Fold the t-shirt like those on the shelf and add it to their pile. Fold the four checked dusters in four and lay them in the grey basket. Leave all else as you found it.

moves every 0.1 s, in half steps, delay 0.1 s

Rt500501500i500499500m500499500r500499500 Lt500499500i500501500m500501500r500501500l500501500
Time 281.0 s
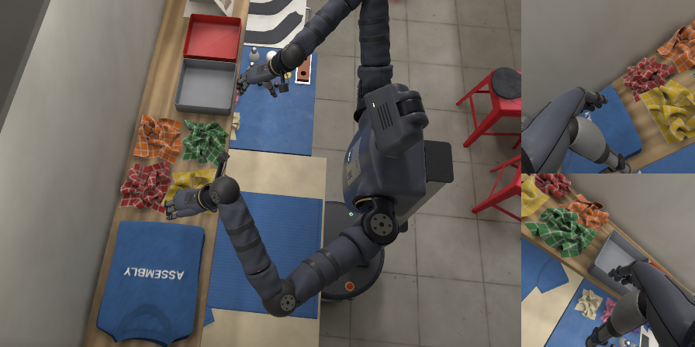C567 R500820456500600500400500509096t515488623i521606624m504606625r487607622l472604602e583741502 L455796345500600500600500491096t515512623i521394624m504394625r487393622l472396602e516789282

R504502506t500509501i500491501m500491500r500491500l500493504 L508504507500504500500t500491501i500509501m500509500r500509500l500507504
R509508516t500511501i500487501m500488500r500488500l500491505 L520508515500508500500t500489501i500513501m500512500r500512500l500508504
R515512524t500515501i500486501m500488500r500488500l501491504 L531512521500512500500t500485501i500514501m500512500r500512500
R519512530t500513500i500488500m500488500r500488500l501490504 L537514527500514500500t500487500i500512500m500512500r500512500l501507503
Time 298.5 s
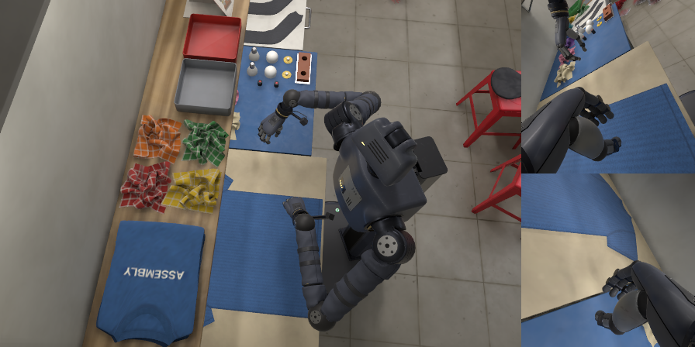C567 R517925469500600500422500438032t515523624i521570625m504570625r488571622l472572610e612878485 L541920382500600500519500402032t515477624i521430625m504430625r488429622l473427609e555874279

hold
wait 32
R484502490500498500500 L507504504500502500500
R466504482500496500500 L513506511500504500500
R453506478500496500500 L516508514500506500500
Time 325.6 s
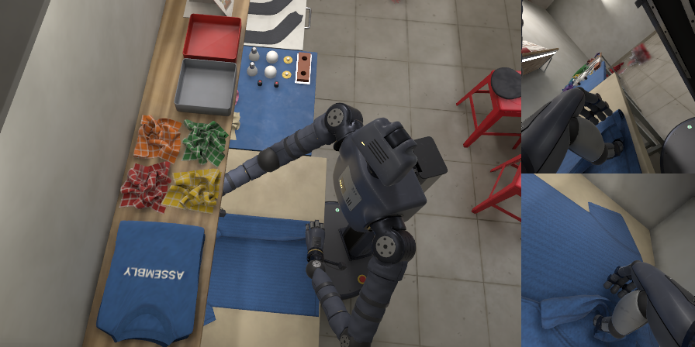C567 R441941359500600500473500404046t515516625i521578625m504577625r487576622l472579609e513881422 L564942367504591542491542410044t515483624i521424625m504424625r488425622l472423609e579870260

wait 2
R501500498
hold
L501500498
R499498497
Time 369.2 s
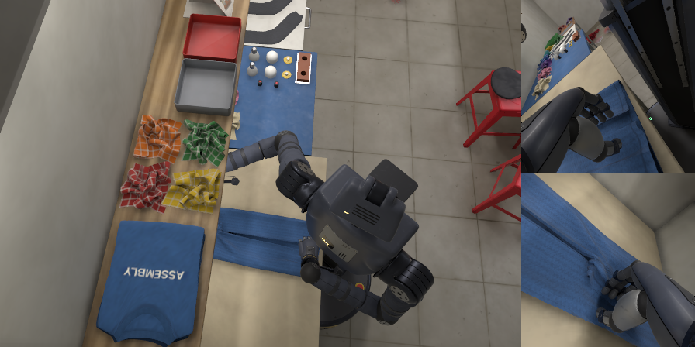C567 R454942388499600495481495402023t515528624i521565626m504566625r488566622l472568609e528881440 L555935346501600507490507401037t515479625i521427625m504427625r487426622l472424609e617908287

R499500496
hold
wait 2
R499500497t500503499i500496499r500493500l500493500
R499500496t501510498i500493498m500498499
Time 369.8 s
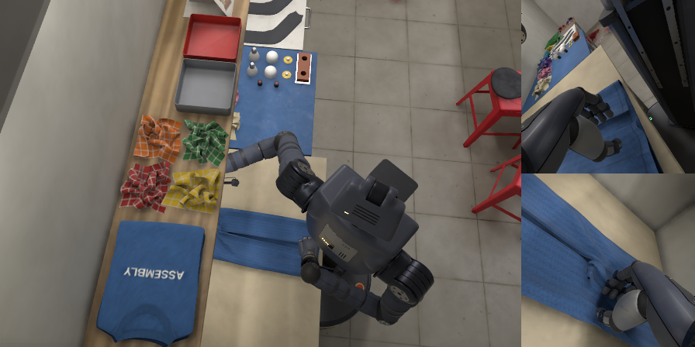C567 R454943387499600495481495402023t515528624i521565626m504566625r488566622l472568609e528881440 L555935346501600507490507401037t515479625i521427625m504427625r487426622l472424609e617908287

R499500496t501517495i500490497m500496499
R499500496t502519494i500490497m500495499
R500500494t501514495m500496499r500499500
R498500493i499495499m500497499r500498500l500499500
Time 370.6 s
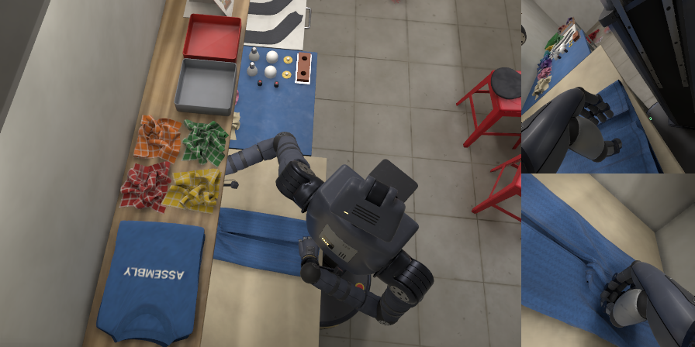C567 R453943385499600495481495402001t516542622i521556624m504559624r488557622l472558609e527882439 L555935346501600507490507401037t515479625i521427625m504427625r487426622l472424609e617908287

Rt500501501i500496500m500496500r500495500l500494500
Rt500505500i500494500m500495500r500495500l500494500
Rm500495500r500495500l500495500
Rt500504500i500494499m500495500r500495500
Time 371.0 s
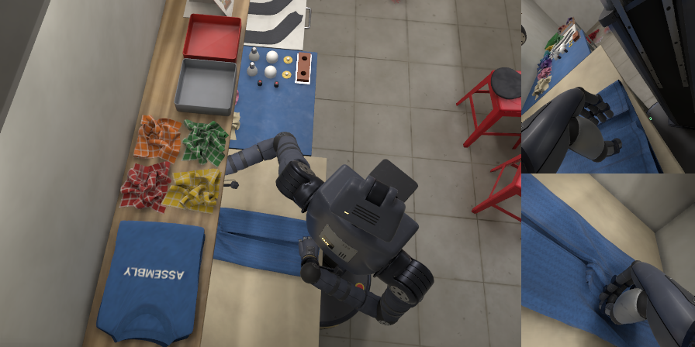C567 R453943385499600495481495402000t515540624i521553626m504555625r487551622l472551610e527882439 L555935346501600507490507401037t515479625i521427625m504427625r487426622l472424609e617908287

Rt500505500i500494498m500495500
Rm500495500
Rt500506500m500495500
Rt501508497i499495498m500498499
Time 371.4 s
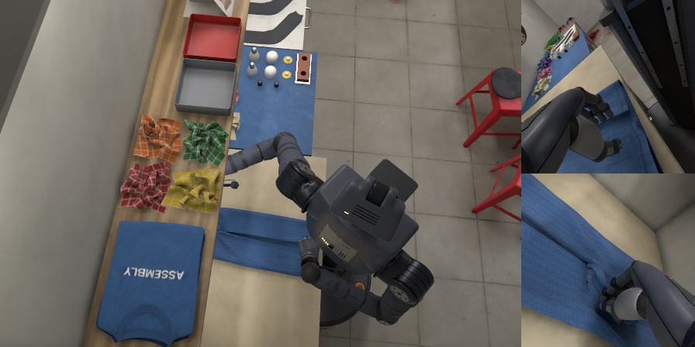C567 R453943385499600495481495402000t515541625i522551626m504550626r487547622l472549609e527882439 L555935346501600507490507401037t515479625i521427625m504427625r487426622l472424609e617908287

Rt502517493i498490496m501497497
R500496500t503527489i497485493m501493496
R499490497t503525490
R499484496i496485494
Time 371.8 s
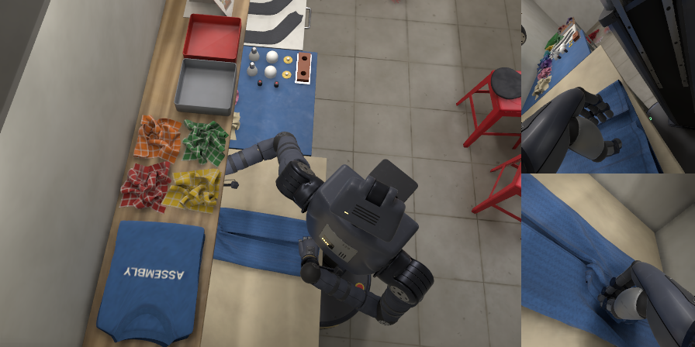C567 R453942385499600495481495402000t515546624i525549625m504549625r487546622l472549609e527882439 L555935346501600507490507401037t515479625i521427625m504427625r487426622l472424609e617908287

R499480496i494490496
R499476496
R499476496
R499476496i498487494
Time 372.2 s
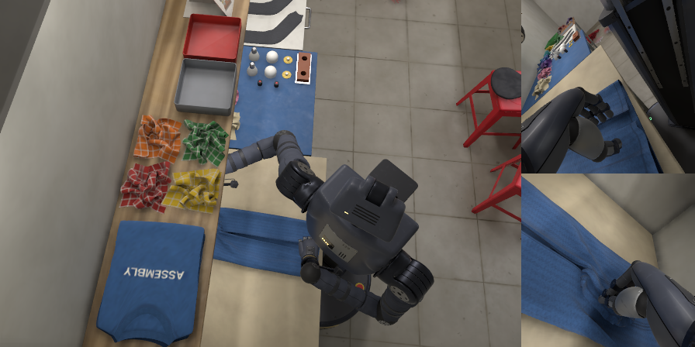C567 R453938384499600495481495402000t512551623i520548625m503550626r487546622l472549609e527881440 L555935346501600507490507401037t515479625i521427625m504427625r487426622l472424609e617908287

R499478496
R499480497t503493502i500503501m501501500r500504500l500504500
R499484497t501492502i497504501m501501500
R501490498t500492501i497504501m500501500r500504500
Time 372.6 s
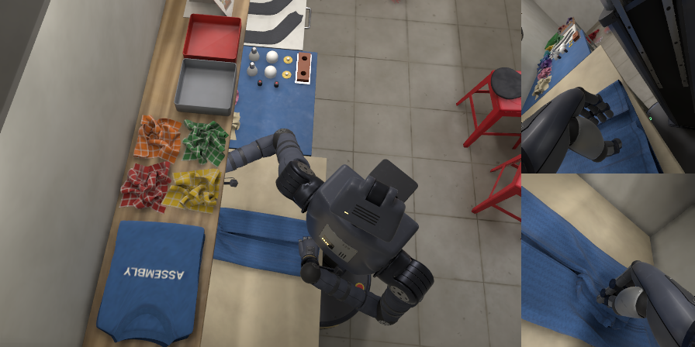C567 R453933383499600495481495402000t514550623i524548625m504550626r487548622l472550609e526879442 L555935346501600507490507401037t515479625i521427625m504427625r487426622l472424609e617908287

Rt500493501i500501501
Rt500495501
Rt500496501
Rt500494501i501502501m499501501
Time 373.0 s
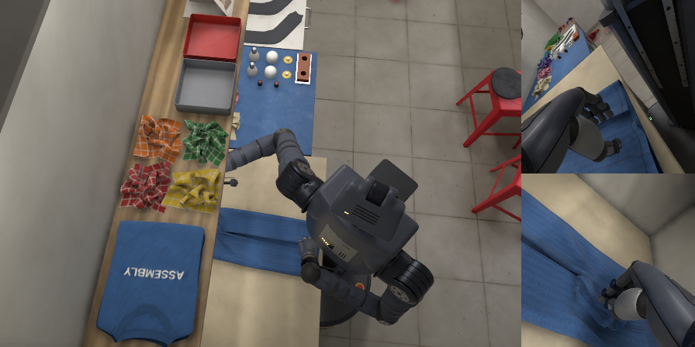C567 R453932383499600495481495402000t513549622i522549625m503550626r487551622l472553609e526879442 L555935346501600507490507401037t515479625i521427625m504427625r487426622l472424609e617908287

Rt499494501i501503501
Rt499494500i502503501
hold
Rt499496500
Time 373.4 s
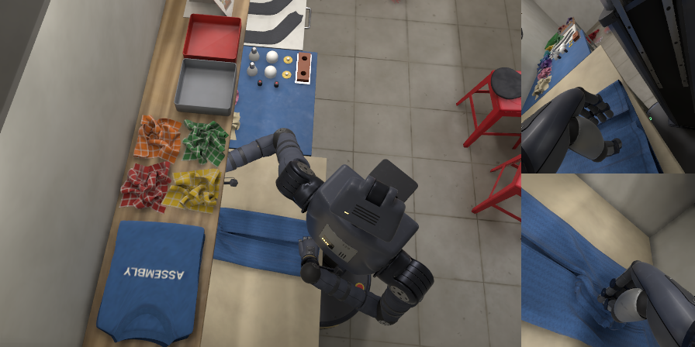C567 R453932383499600495481495402000t513548621i523548625m503549626r487551622l472553609e526879442 L555935346501600507490507401037t515479625i521427625m504427625r487426622l472424609e617908287

Rt498497500
R497500503497500501500t498494501i502505501m499505501r500503500l500503500
R493502508496500501500t498484502i501512503m498512502r500509500l499508500
R490502511494500500500t498477502i501518502m499518501r500512500l499516500
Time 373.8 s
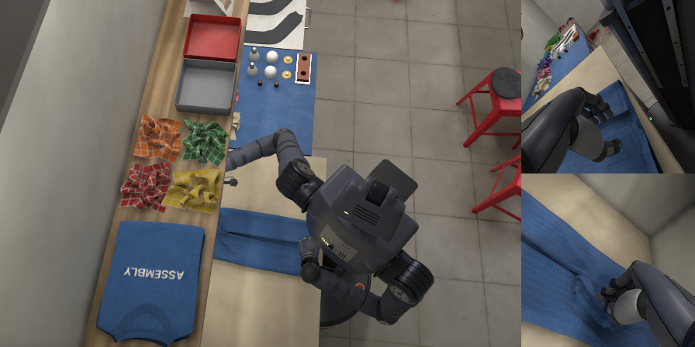C567 R453932383499600494481493402000t513544621i525551626m502552626r487552622l472554609e526879442 L555935346501600507490507401037t515479625i521427625m504427625r487426622l472424609e617908287

R487502513493500502500t500481501i500519502r499515500l500515500
R484504516493500502500t501489501i499511499m500510500r500511500
R484504516491500501500i499507498m501505499l501505500
R486506516490500503500t502500501i498504497m502502499
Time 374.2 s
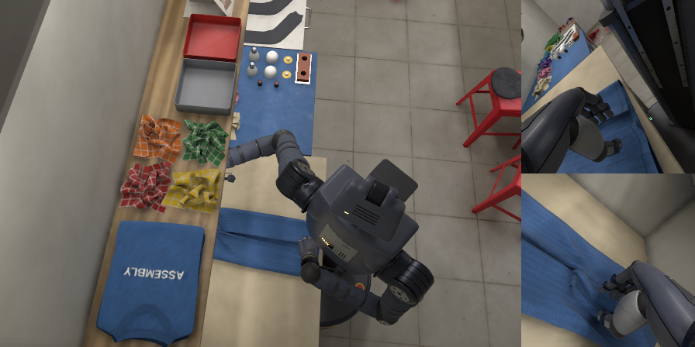C567 R449933386498599488481488403030t512523623i524567629m501569627r487568622l472570609e526880441 L555935346501600507490507401037t515479625i521427625m504427625r487426622l472424609e617908287

R486506516490500503500i498502498
R487506514493500502500
R487506513494500500500
R490506509496500501500i499499500
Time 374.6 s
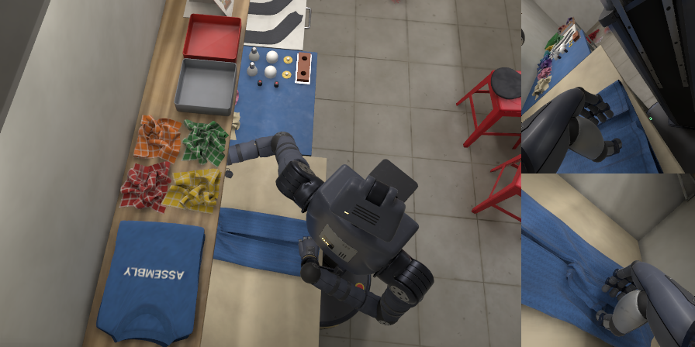C567 R446934389496598482481481404031t514524624i522570626m503570626r487569622l472571610e525882439 L555935346501600507490507401037t515479625i521427625m504427625r487426622l472424609e617908287

R494508506497500501500t501500501
R497510503t501501501m501499500
R498512499m501499499
R498514499t501501500
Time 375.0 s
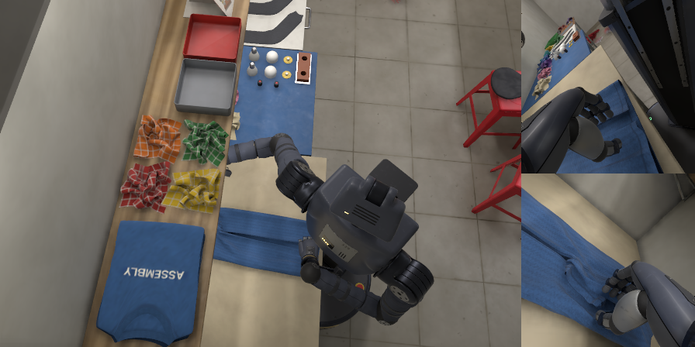C567 R445936391496598480481479404030t514524624i521569626m504569626r487569622l472571610e524883438 L555935346501600507490507401037t515479625i521427625m504427625r487426622l472424609e617908287

R498518499
R498518499
R499518497
R501516498
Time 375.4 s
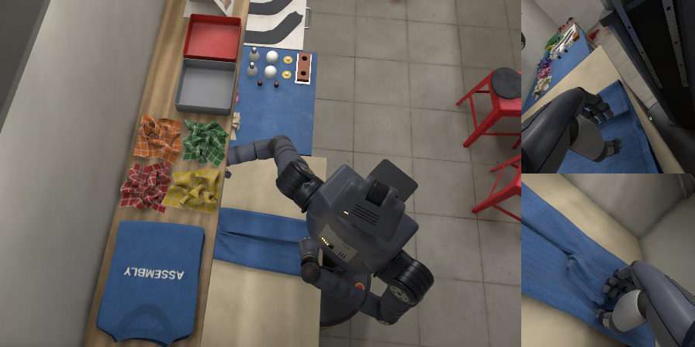C567 R444940390496598480481479404029t515525624i521569626m504569625r487569622l472571610e523884437 L555935346501600507490507401037t515479625i521427625m504427625r487426622l472424609e617908287

R501512498
R499508497
R498504495
R498502493
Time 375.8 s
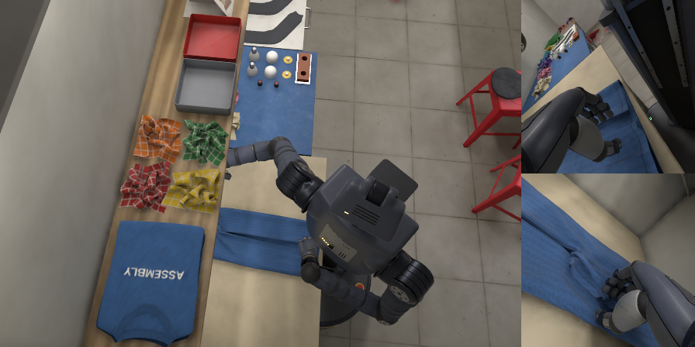C567 R444943390496598480481479404029t515525624i521569626m504569625r487569622l472571610e523885436 L555935346501600507490507401037t515479625i521427625m504427625r487426622l472424609e617908287

R501502492
Rm499501500
R501500498
hold
hold
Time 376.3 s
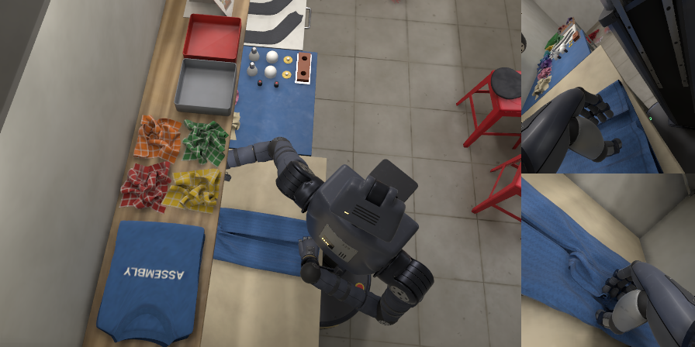C567 R444943389496598480481479404029t515525624i521569626m504569625r487569622l472571610e523885435 L555935346501600507490507401037t515479625i521427625m504427625r487426622l472424609e617908287

Rt500502500i500497499r500495500l500495500
Rt501509498i500493498m501498499r500494500l500494500
Rt501515496i499491497m501496499
Rt501516496i499491498r500497500l500497500
R500502500t501514495i499493498m500496499r500498500
